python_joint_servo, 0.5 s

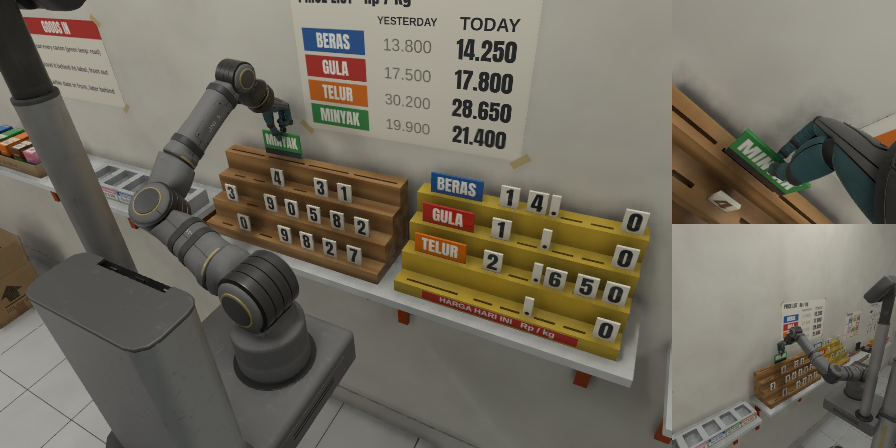R joints -87 81 -121 88 82 80 -3, 489 259 1104, 6 0 -100, 100 -7 6, 0, tips 13 30 104, 14 45 106, 6 36 60. Torso joints 542. Base. Camera -345 -439 1585, 68 46 -57, 51 -86 -9
arm.servo_j([-1.510, 1.407, -2.103, 1.542, 1.437, 1.397, -0.048])
arm.gripper.move(0.000)
arm.move_thumb(0.013, 0.030, 0.104)
arm.move_index(0.014, 0.045, 0.106)
arm.move_middle(0.006, 0.036, 0.060)
torso.move(0.542)
base.move(0.000, 0.000, 0.000)

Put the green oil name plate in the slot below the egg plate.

arm.servo_j([-1.523, 1.304, -2.221, 1.709, 1.370, 1.471, -0.278])
arm.move_thumb(0.013, 0.032, 0.105)
arm.move_index(0.014, 0.043, 0.105)
